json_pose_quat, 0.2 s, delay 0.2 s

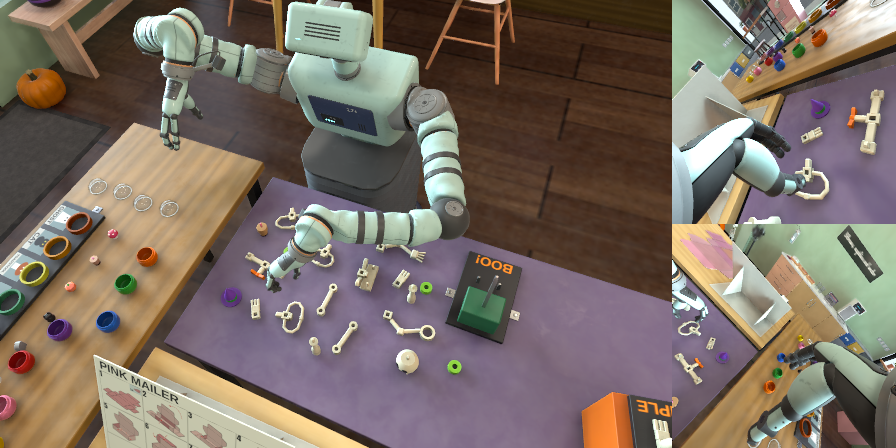R 476 -221 393, 0 0 -100, 100 1 0, 81, tips 13 -10 103, 18 89 104, 3 90 105. L 612 53 123, -1 0 -100, -79 61 1, 34, tips 13 -17 104, 18 -63 105, 4 -64 105. Base. Camera 1003 431 1098, -49 -28 -82, -41 91 -7
{"right": {"position": [0.476, -0.221, 0.393], "rotation": [0.001, 0.705, 0.709, -0.001], "gripper": 0.081, "thumb": [0.013, -0.010, 0.103], "index": [0.018, 0.089, 0.104], "middle": [0.003, 0.090, 0.105]}, "left": {"position": [0.612, 0.053, 0.123], "rotation": [0.004, 0.440, -0.898, -0.002], "gripper": 0.034, "thumb": [0.013, -0.017, 0.104], "index": [0.018, -0.063, 0.105], "middle": [0.004, -0.064, 0.105]}, "base": [0.000, 0.000, 0.000]}

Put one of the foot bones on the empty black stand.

{"left": {"position": [0.660, 0.002, 0.070], "rotation": [0.001, 0.319, -0.948, 0.001], "gripper": 0.035, "thumb": [0.013, -0.015, 0.104]}}
